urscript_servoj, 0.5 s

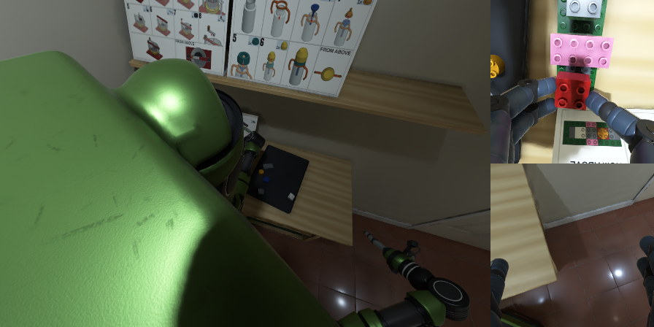R joints 12 6 98 49 -97 44, 597 -200 1055, 62 19 -76, 43 -89 13, 126, tips 0 -75 146, 12 74 147, -12 74 147. L joints 39 0 94 -39 -92 -94, 338 521 944, 1 0 -100, -61 79 -1, 25, tips 0 21 144, 12 -22 146, -12 -22 146. Torso joints 815. Base. Head 58 59. Camera 68 58 1805, 27 43 -86, 85 -53 0
servoj([0.2077, 0.0992, 1.7151, 0.8505, -1.6847, 0.7765]) # right
rq_move(0) # right
set_thumb([0.000, -0.075, 0.146]) # right
set_index([0.012, 0.074, 0.147]) # right
set_middle([-0.012, 0.074, 0.147]) # right
servoj([0.6878, 0.0061, 1.6348, -0.6879, -1.5980, -1.6322]) # left
rq_move(204) # left
set_thumb([0.000, 0.021, 0.144]) # left
set_index([0.012, -0.022, 0.146]) # left
set_middle([-0.012, -0.022, 0.146]) # left
set_torso([0.815])
set_base([0.000, 0.000, 0.0000])
set_head([1.0168, 1.0335])

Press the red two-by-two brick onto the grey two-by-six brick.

servoj([0.7010, 0.0102, 1.6232, -0.7003, -1.6159, -1.6100]) # left
rq_move(233) # left
set_thumb([0.000, 0.000, 0.136]) # left
set_index([0.012, -0.003, 0.139]) # left
set_middle([-0.012, -0.003, 0.139]) # left
set_base([0.000, 0.000, -0.0002])
